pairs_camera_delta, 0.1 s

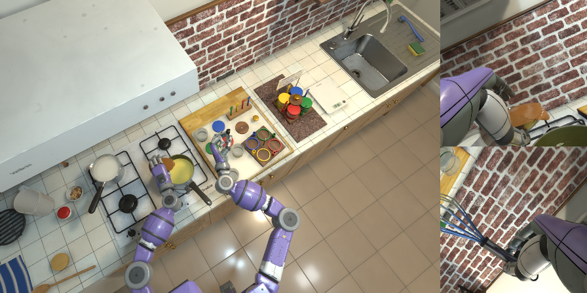R 30 -46 1184, 52 -80 30, -85 -49 20, 10, tips 17 33 124, 25 58 126, 6 58 125, -10 43 56. L -271 85 1266, -18 -30 94, 45 82 35, 70, tips 17 -6 124, 20 -90 126, 4 -91 126, -13 -92 122. Base. Camera 1411, 1 -40 -92

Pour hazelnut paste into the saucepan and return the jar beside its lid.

R: position x=+0 y=+0 z=-1 grip=-10 thumb thumb_x=+3 thumb_y=+22 thumb_z=-8 index index_x=-3 index_y=-13 index_z=-5 middle middle_x=-1 middle_y=-10 middle_z=-5 ring ring_x=+0 ring_y=-1 ring_z=+0 | L: position x=+3 y=+2 z=+3 rotation rx=-1.1 ry=-6.8 rz=+2.9 grip=-15 thumb thumb_x=+2 thumb_y=-51 thumb_z=-15 index index_x=+0 index_y=+23 index_z=+0 middle middle_x=+1 middle_y=+23 middle_z=-3 ring ring_x=+1 ring_y=+6 ring_z=+0 | base forward=+0 left=+0 turn_left=+0.0
